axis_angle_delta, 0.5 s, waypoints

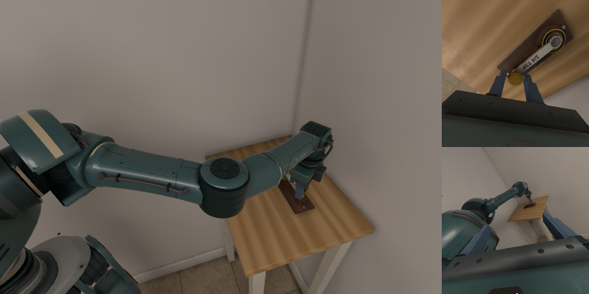R 288 -95 365, -1 99 -12, 94 -3 -33, 110. L 374 659 63, -1 -1 -100, 0 100 -1, 37. Base. Camera 505 186 631, -53 55 -64, 77 64 -8

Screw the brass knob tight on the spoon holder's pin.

right rotation: 0.29 0.94 0.18 0.1
left position: 0.0 0.0 0.0; rotation: 0.00 0.01 1.00 37.0; gripper: 1.8
base: 0.0 0.0 0.0
